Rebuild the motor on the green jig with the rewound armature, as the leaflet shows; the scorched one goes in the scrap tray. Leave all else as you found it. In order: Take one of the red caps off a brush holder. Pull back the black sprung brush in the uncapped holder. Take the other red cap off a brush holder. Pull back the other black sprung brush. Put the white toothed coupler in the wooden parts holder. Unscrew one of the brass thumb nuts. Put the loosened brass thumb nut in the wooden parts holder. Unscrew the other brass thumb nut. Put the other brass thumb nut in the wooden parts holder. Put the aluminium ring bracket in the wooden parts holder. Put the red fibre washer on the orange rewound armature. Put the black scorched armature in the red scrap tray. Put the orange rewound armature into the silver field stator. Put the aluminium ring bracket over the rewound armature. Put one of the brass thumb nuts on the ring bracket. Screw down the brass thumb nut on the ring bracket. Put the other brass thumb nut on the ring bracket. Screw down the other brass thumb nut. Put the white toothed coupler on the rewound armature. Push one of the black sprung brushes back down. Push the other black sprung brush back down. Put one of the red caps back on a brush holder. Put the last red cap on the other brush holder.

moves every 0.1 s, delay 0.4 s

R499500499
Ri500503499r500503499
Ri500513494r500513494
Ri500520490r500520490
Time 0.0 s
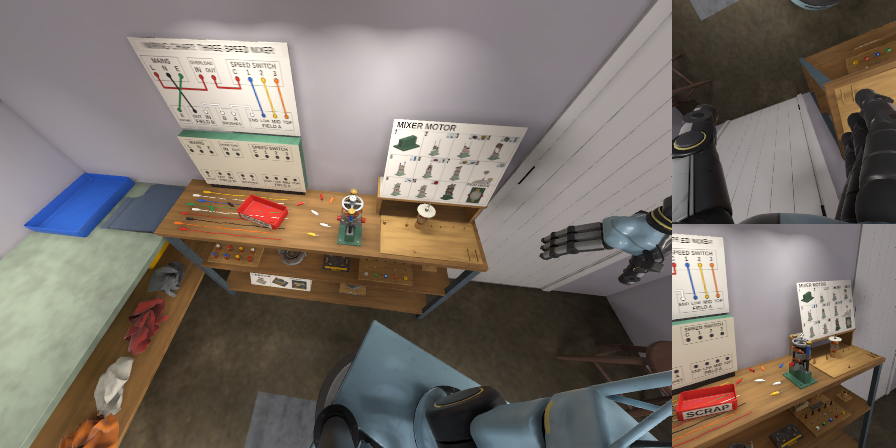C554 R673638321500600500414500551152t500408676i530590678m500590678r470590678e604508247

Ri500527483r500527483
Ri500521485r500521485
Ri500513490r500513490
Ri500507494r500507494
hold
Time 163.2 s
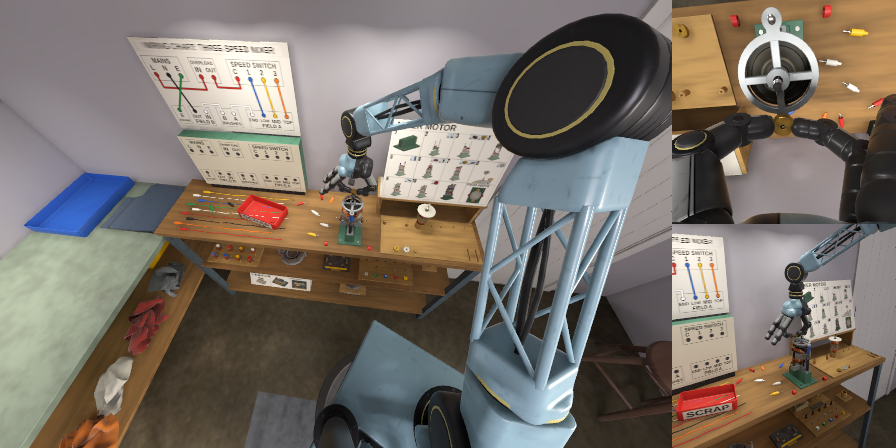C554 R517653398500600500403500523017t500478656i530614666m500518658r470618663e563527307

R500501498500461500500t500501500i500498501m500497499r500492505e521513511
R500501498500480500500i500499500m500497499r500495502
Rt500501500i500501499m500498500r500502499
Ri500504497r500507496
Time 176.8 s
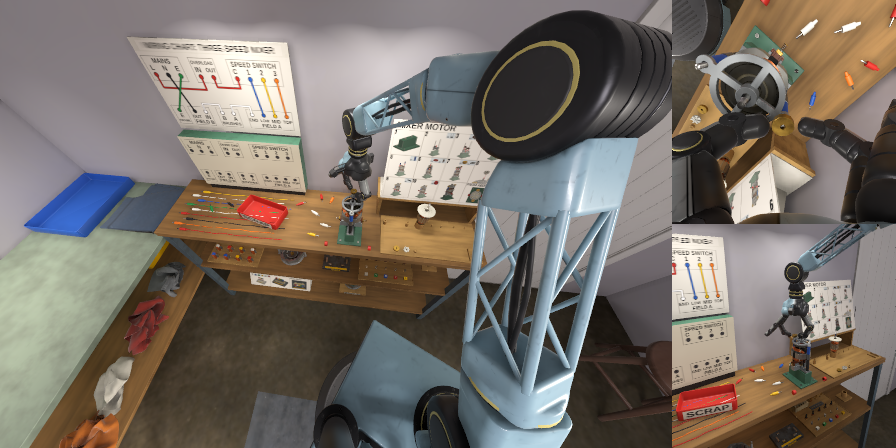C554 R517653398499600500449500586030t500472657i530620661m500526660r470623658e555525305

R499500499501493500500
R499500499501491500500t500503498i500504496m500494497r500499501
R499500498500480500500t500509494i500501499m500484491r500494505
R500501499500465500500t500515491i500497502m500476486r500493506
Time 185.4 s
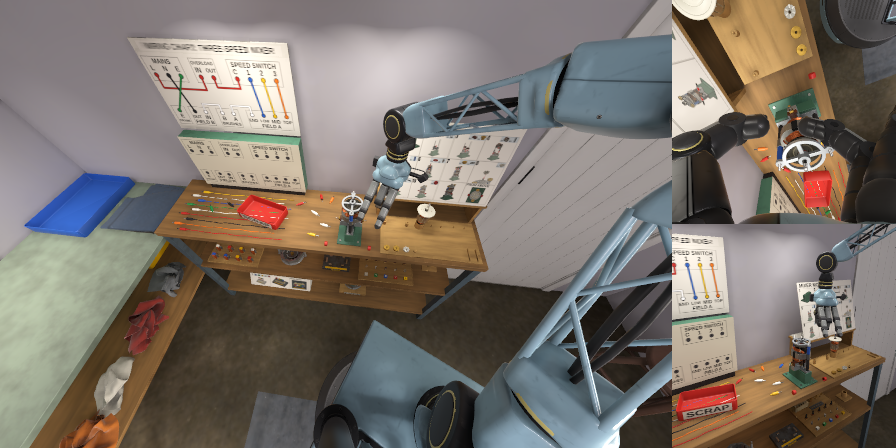C554 R540642382500600500445500416031t500472658i530623658m500526660r470625657e587518290

R485521501
R497522499
R500519499
R500515498
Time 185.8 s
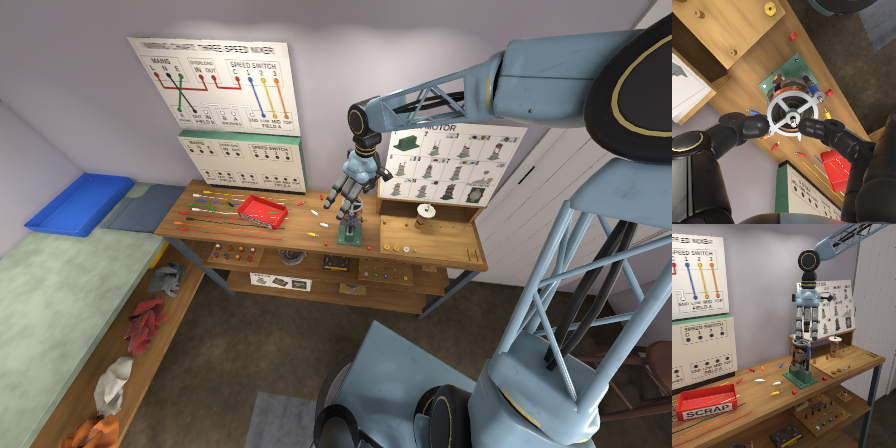C554 R519642386500600499425500434031t500472658i530623658m500526660r470625657e575521298

R500512498
R500507499
hold
Rt500499501m500501500
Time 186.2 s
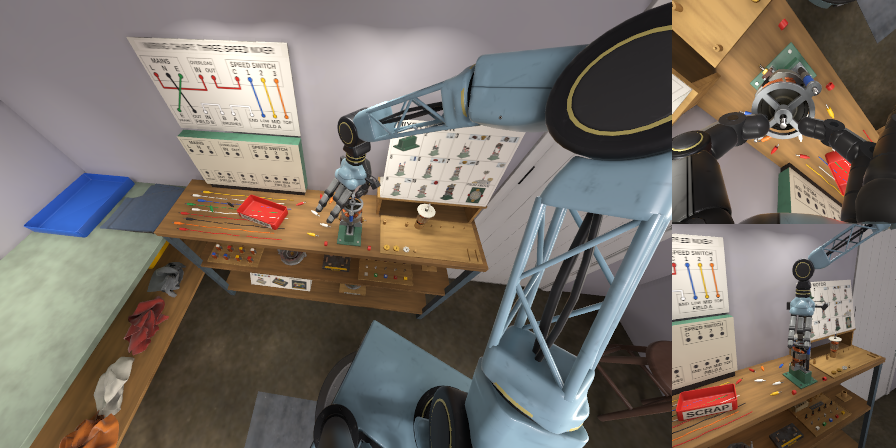C554 R515651386500600499423500437030t500472658i530623658m500526660r470625657e573524303

hold
Rt500500501m500499500
Rt500504501m500496501
Rt500507501m500492501
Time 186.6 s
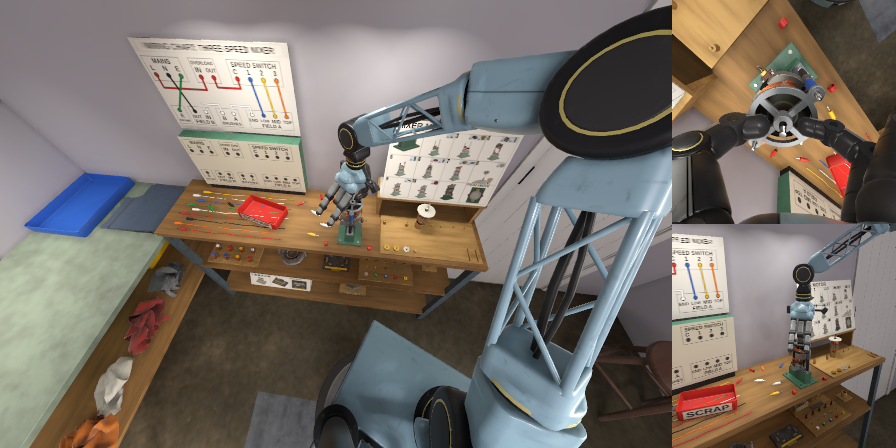C554 R515654386500600499423500437030t500472657i530623658m500525660r470625657e573525305

Rt500510500m500494500
Rt500498500m500495500
Rt500498499i500501499m500498499
R499501499t500501498i500499501m500494497r500496504
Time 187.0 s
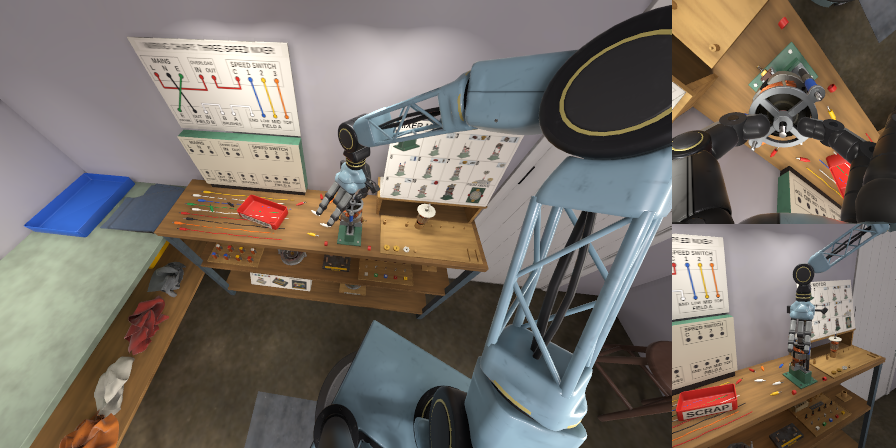C554 R515654386500600500423500437029t500473657i530623658m500525660r470625657e573525304

R500497499t500505498i500495504m500492496r500493506
R500492499t500504498i500491507m500495497r500493506
R499489499t500505498i500492506m500494497r500492506
R499489499i500492506m500493497r500492506
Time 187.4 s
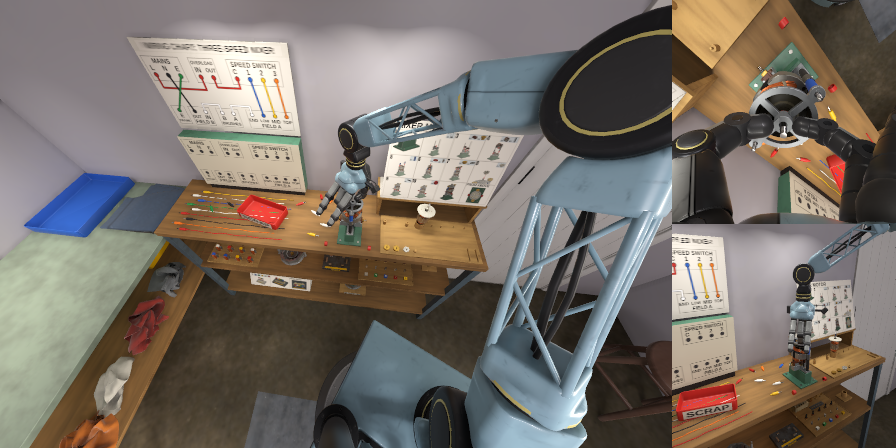C554 R515654386500600499423500437020t500476658i530623658m500519660r470625657e573525304

R500489499t500505498i500492505r500492506
R500489499i500492505m500492497r500492505
R501484499t500506498i500492505r500492505
R503480498t500504498i500492505m500494498r500493504
